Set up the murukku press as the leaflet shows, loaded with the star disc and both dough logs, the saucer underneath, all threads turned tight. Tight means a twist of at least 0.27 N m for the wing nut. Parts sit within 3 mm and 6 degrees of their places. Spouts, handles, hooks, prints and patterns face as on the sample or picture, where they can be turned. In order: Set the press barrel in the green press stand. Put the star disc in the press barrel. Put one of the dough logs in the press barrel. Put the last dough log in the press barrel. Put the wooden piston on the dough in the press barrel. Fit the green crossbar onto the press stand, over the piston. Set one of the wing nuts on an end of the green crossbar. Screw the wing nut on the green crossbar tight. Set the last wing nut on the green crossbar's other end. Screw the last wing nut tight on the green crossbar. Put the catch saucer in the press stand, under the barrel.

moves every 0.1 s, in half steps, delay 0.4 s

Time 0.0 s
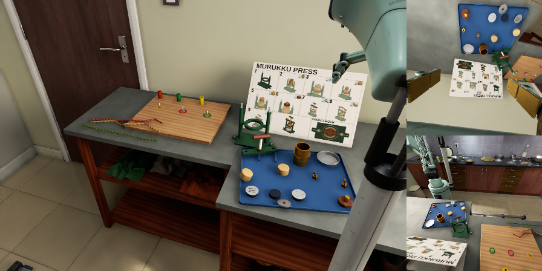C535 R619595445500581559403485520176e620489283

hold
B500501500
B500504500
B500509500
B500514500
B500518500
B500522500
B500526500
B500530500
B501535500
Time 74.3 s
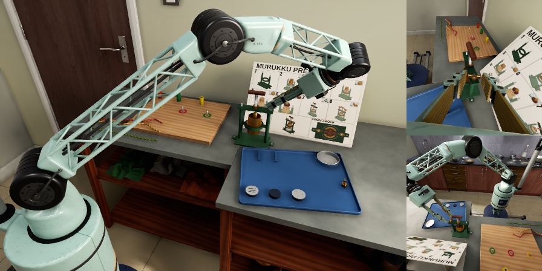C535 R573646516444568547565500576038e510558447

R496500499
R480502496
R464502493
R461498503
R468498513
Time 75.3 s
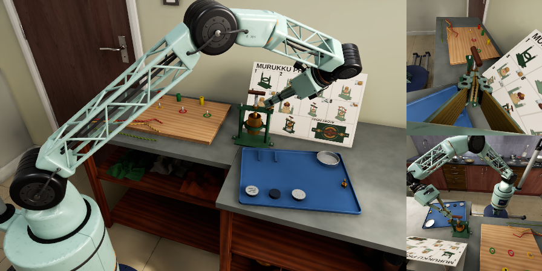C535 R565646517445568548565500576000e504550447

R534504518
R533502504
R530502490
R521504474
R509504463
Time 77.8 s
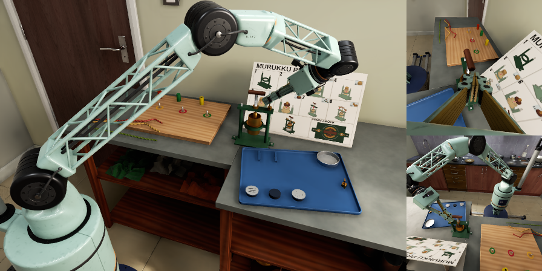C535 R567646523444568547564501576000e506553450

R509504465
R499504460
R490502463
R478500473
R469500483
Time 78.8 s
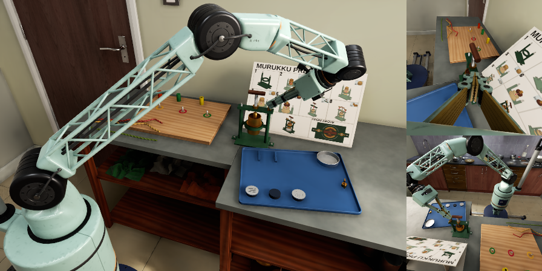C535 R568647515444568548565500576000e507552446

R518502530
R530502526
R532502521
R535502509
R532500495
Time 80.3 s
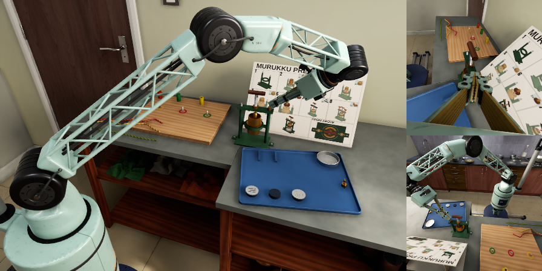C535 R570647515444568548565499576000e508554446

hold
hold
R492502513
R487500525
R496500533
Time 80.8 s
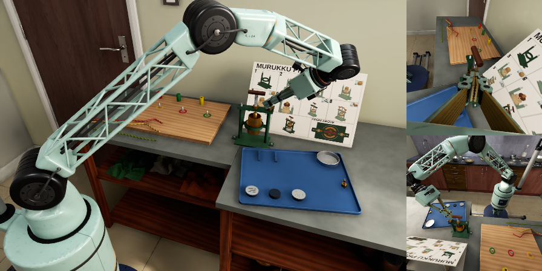C535 R566647516444568547565500576000e505551447

R512500530
R524502528
R530502521
R534502514
R535504505
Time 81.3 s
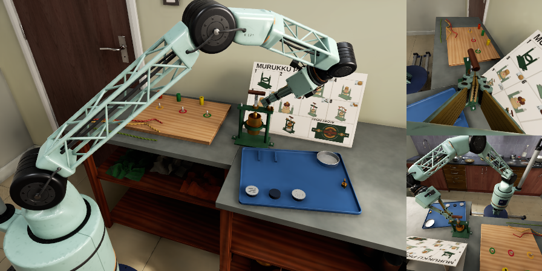C535 R565647522444568547565501576000e505552450

R530506490
R528508476
R523508475
hold
hold
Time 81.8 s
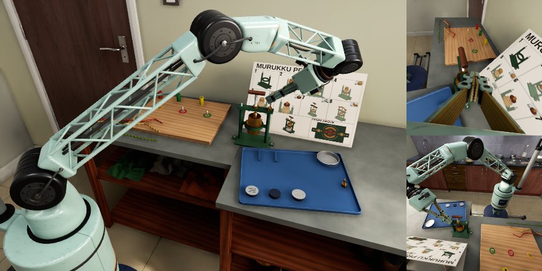C535 R571646525442567546564501577000e510560452

R511506488
R506504492
R499502498
R498498501
R504490494
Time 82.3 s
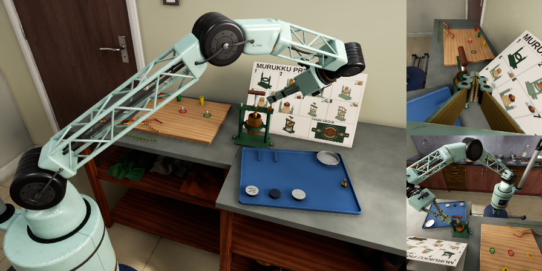C535 R571646525443566549564500576000e511560451

R515480482500500500500
R525482462508506499500
R529490448518514498500
R529502442532526495500
R531512449544536492540
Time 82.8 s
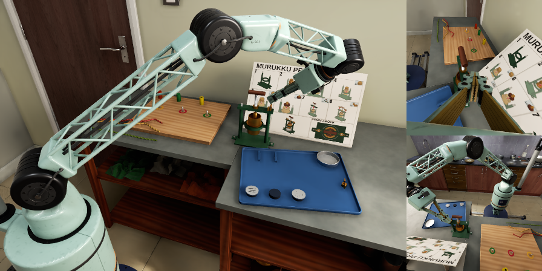C535 R573644523445568547565500576000e510558450

R533518453547544488540
R534520457544548485540
R532520458539550483540
R533520459532554483539
R532522462528554484500
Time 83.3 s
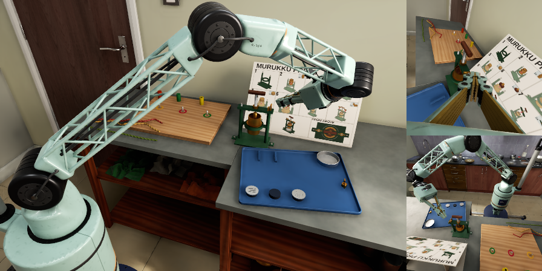C535 R580645511463552577580476555000e507549431

R532522462525554485500
R532524464519554487500
R528520465516554490500
R529520467512552492500
R530522469511552494500
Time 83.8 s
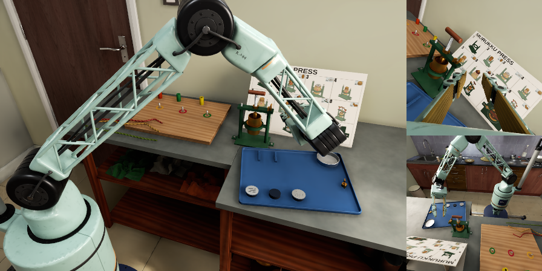C535 R588651501511526596589454503047e502540416

R529520467509554495500
R529520467506554498500
R529522467504554501500
R530522469504554505500
R530522469504556507500
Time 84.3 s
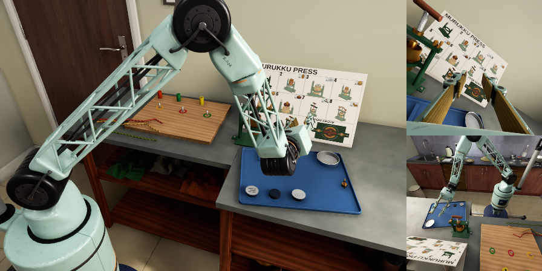C535 R596656491556512582575450457047e500539419

R531520466503556509500
R532522464502558512500
R532522462503558516500
R530524464504558520500
R532524464506558523500
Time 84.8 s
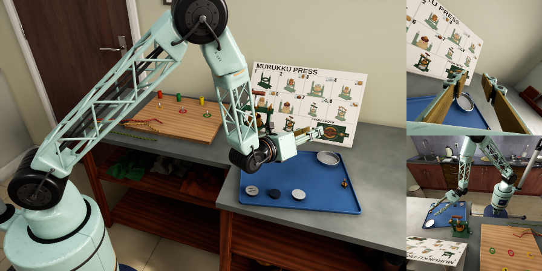C535 R604662481586512549549455425047e498538434

R532524464507554527500
R532522464508552529500
R530520464511548532500
R530522471515542531500
R530520469517538530500
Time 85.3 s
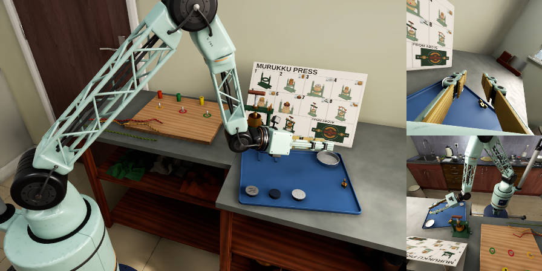C535 R612669470596527507517465408047e491536451

R528522471518532528500
R527520474521528525500
R528522471520524523500
R528522470522522522500
R525524468523522520500
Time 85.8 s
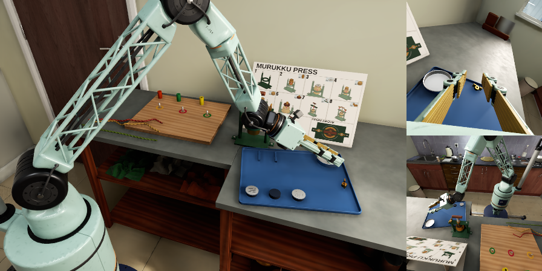C535 R619676460583552480490478403047e488534454

R525528473525520517500
R518526479519514513500
R512516485513508508500
R506510492508504504500
R503510495
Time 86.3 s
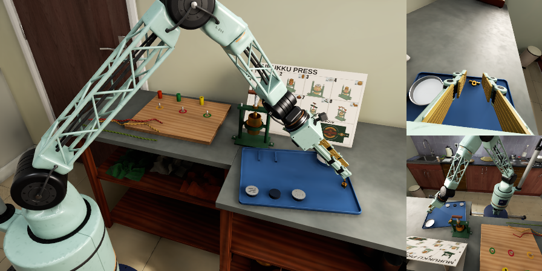C535 R626683453567570477473495404047e493536448

hold
hold
hold
R498514501
R498526501
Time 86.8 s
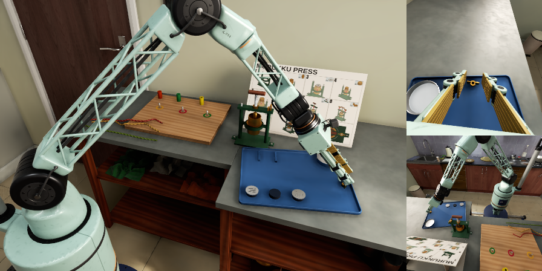C535 R627686450563574479469500405047e495538445

R501530502
R500524500
R500516500
R500510500
hold
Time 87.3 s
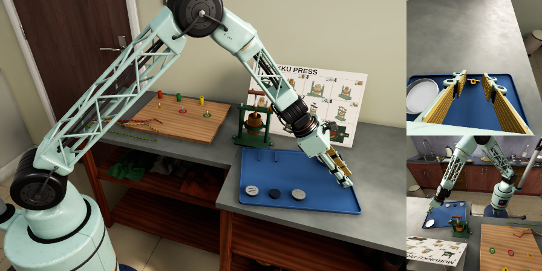C535 R627690450563574479469500405047e497540446

hold
R500500500500500500488
hold
hold
hold
hold
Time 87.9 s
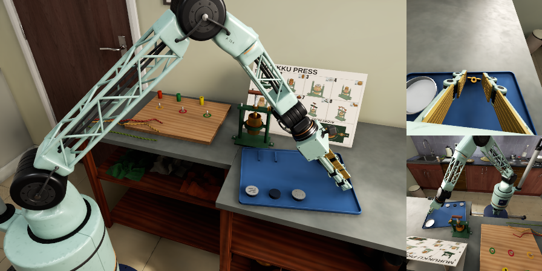C535 R627692451564574479469500405047e498542446

hold
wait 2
R486494496
R466486493
R439470495
R417462505
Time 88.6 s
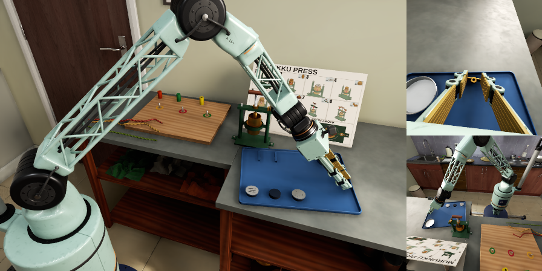C535 R627692451564574479469500405039e498542446

R405456519
R406456534497502505500
R408460548498502507500
R412460557
R416462564497500505500
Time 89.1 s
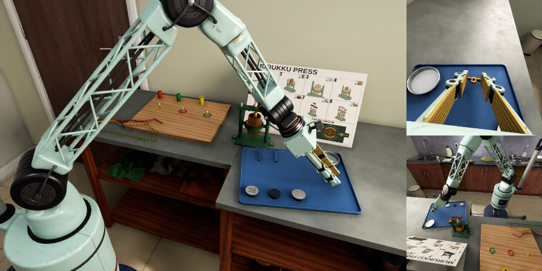C535 R611684452565573480470501405039e486530446

R420462569
R422464569
R420462569499498504500
R421462571
R421462571499498503500
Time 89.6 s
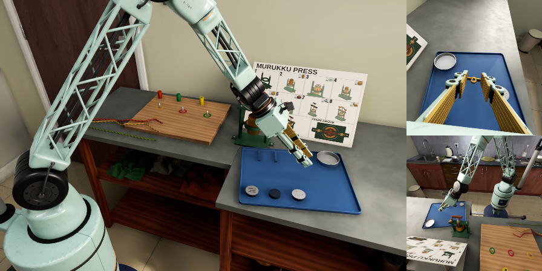C535 R589673467564574479470499405039e469518454

R421462571499498503500
R421462571501496502500
R422462569501496504500
R420462569501496502500
R421462571501496502500
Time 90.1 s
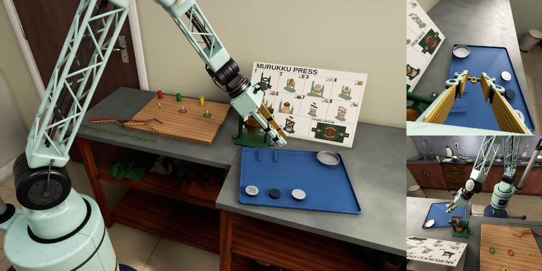C535 R568663486564574480472498404039e451510461

R421462573501496502500
R423462572501494502500
R424462574501494502500
R433464582503494501500
R447468587503494501500
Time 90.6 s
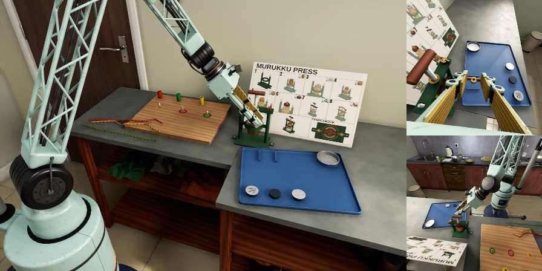C535 R550654502565574482476498403039e438504463

R478480579503494501500
R507492565
R525502542503496501500
R523504526
R516502511
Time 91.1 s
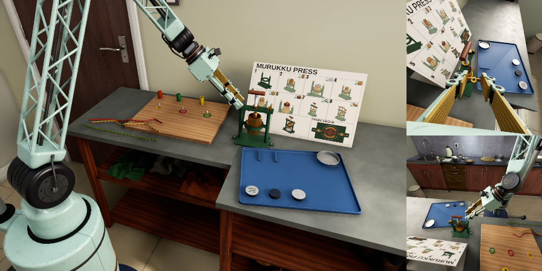C535 R533644525566574486481499402039e424501469

R511502507
hold
hold
hold
R500508500
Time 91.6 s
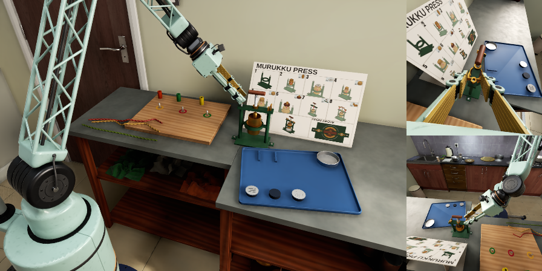C535 R538644531566574488482500402039e427504472

R500514500
R502516499
R500512500
hold
R500504500501500502510
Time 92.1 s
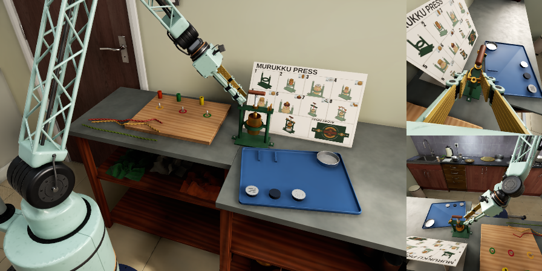C535 R538646531566574488482500402039e428504473

R502502499501500502506
hold
hold
R500498500
hold
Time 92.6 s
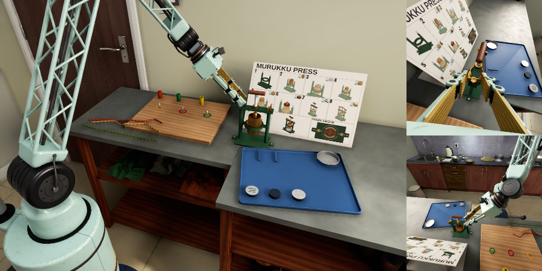C535 R538648531566574488482500402043e428505474

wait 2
R494496502
R488492502
R484490503
R484492503
R490498501500502500500
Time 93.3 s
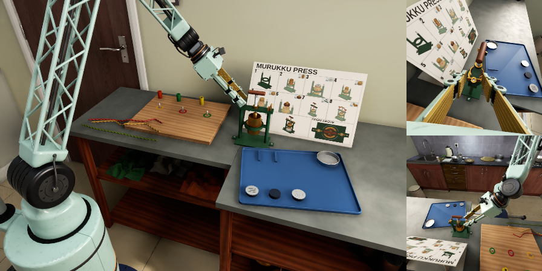C535 R538648531566574488482500402045e428505473

hold
R500502500
R500500500501500502460
R500500500500500500460
R500500500500500500460
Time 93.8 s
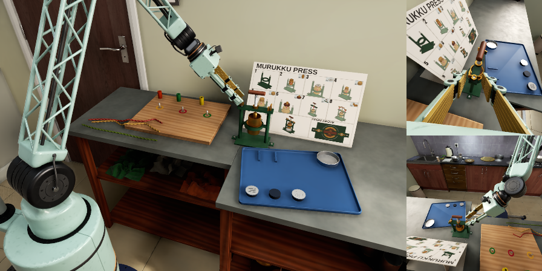C535 R535646532566574488482500402045e426504473

R499500503500500500461
R500500500
hold
R503500501
R515500514
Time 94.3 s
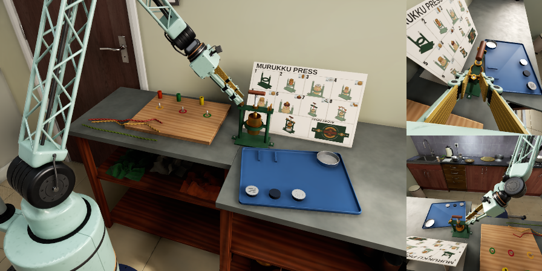C535 R535646532566574488482500402018e426504473

R527502525
R536502520
R535500505
R534504489
R526504477
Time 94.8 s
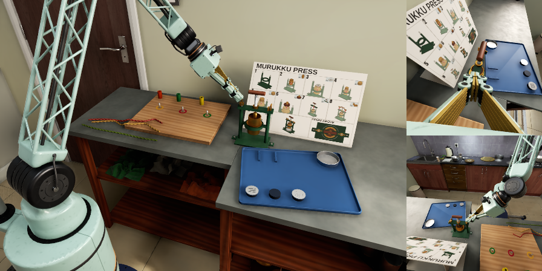C535 R537646534566574488481500402000e428505475

R510502467
R494500464
R483500463
R479500469
R475500481
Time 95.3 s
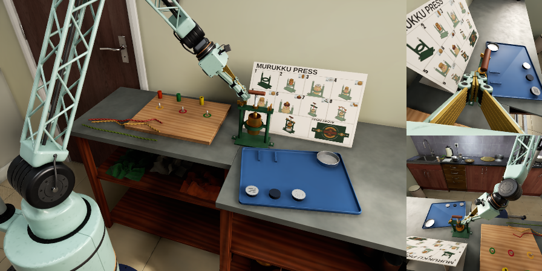C535 R544646532565575487481500402000e431506474

R470500493
R472502511
R477502527
R487504536
R496502537
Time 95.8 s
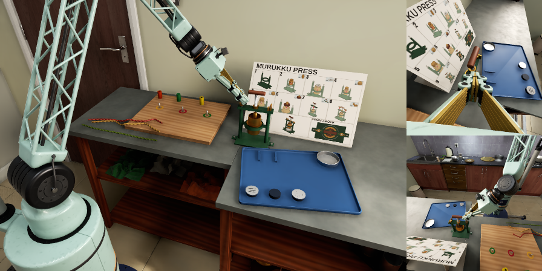C535 R539646525566574488482501402000e427503469

R509502533
R520502529
R531502517
R535502505
R537502490
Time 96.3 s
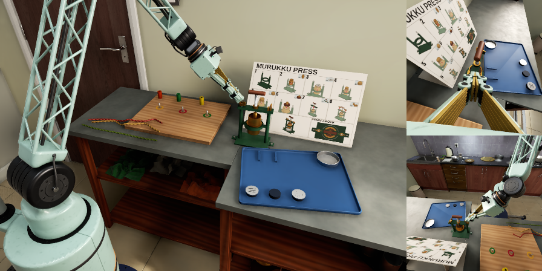C535 R536646532566574487481500402000e427505474

R532504481
R515502470
R497500465
R485498463
R482500466
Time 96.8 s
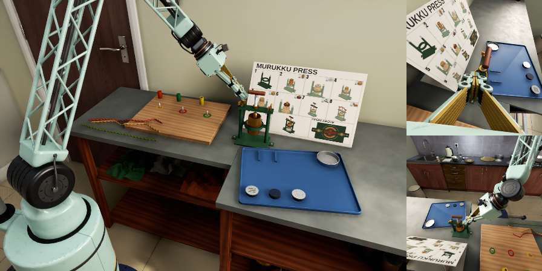C535 R543646534565575487481500402000e431507475

R475502477
R471500489
R473502507
R476502523
R482504535
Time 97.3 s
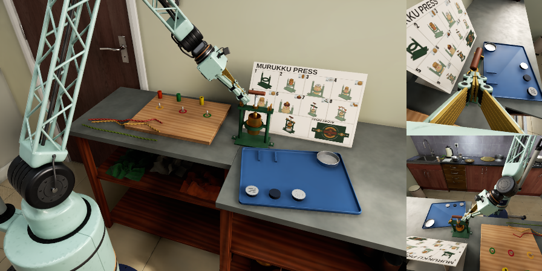C535 R541646526566574489482501402000e428503470

R491502537
R505502534
R517502530
R529502522
R533502510
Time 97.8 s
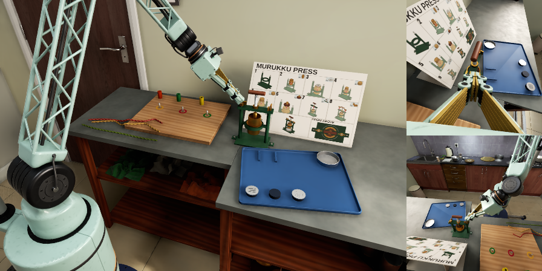C535 R535646530566574488481500402000e426504473

R524502502
hold
hold
R502502499
hold
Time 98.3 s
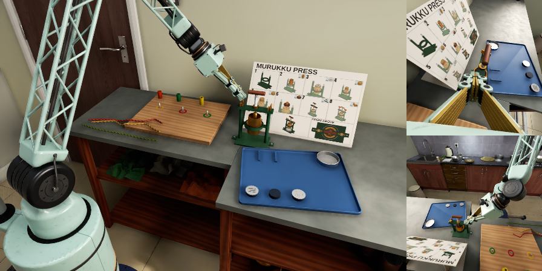C535 R540646536565575487481500402000e430507476

hold
hold
R513500494
R523500486
R519500475
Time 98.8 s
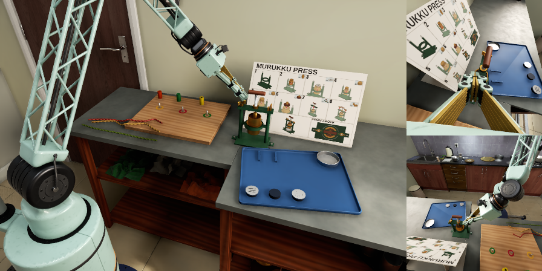C535 R541647535566574488481500402000e430507476

R504500469
R491498467
R485502469
R482500472
R480500477
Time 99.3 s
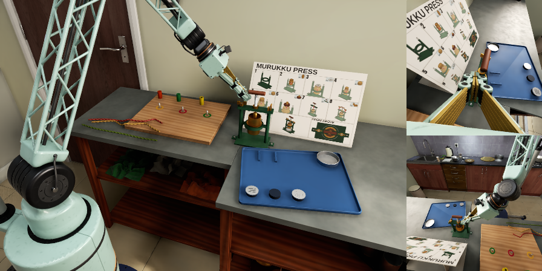C535 R544647532566574488481500402000e431506474

R476500491
R475502506
R475502521
R480502528
R488504534
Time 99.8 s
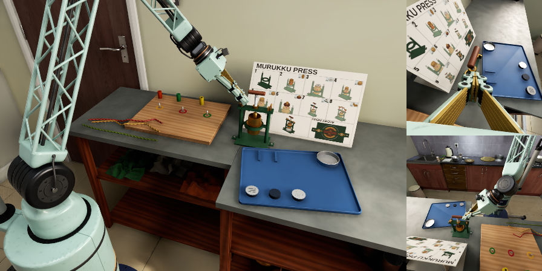C535 R540646525566574488482501402000e428503469

R498502532
R508502531
R519502525
R527502518
R532502508
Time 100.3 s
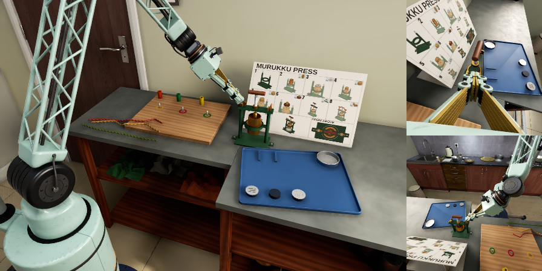C535 R535647531566574487481500402000e427504473

R535502497
R533504485
R521504474
R504500469
R492498469
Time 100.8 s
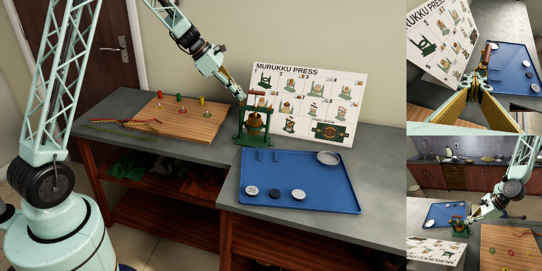C535 R541646535565575487481500402000e430507476

R485500469
R482502472
R480502473
R484502482
hold
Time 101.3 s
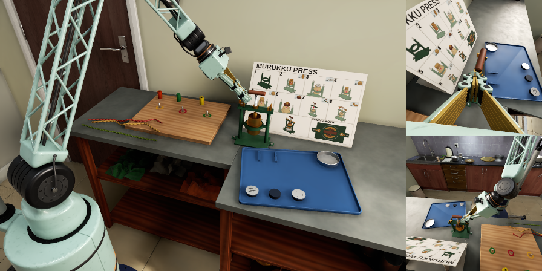C535 R543647529566574488482501402000e430505472

hold
hold
R483506499
R473506503
R474506505
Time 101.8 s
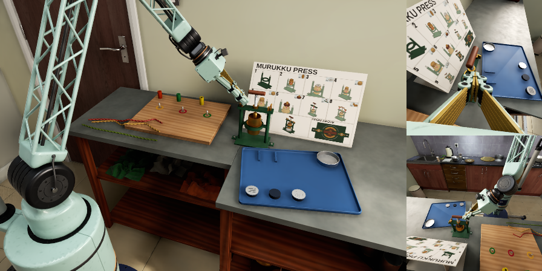C535 R541646525567574489482501402000e429503469

hold
hold
R479508505
R473508507
hold
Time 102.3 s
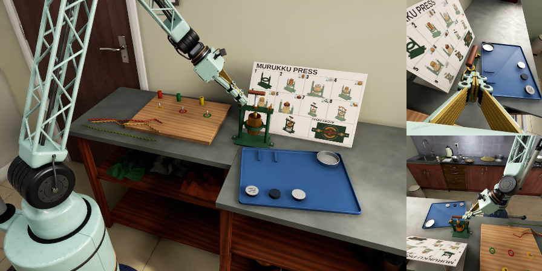C535 R540646525568573487481501402000e428503470

hold
hold
R482506504
R490504501
R498502501
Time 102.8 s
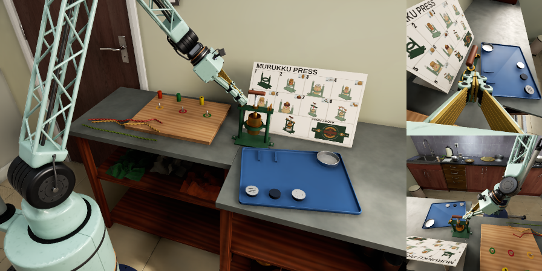C535 R540646525568572487480501402000e428503471

R502498499
R492490503499498504500
R481482500
R470484480501498497500
R475496458502496493540
R500514443503492491540
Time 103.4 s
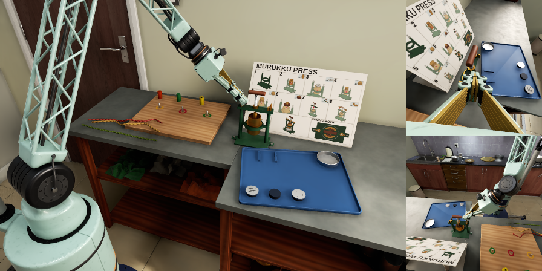C535 R540646525566574487481500402000e428503469

R528530440504490488540
R543538441505490490540
R545538447506490492540
R549536450506490492540
R554536454506488494540
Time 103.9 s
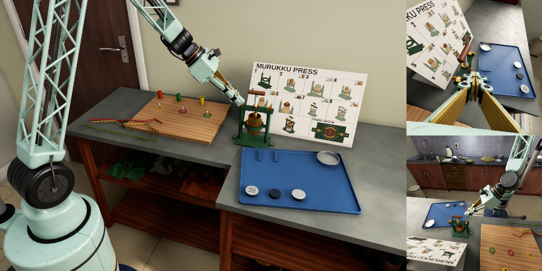C535 R537645516570571492486503401009e425499462

R559534461505486496537
R561534463506486498500
R567532467506484500500
R571532468505484503500
R578536469503484503500
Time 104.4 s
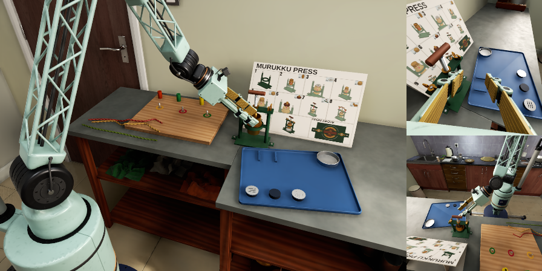C535 R549655502575566503496509400081e437502458

R588534473503482503500
R594536473501482508500
R601536474494484515500
R605534479490486520500
R606534483487486525500
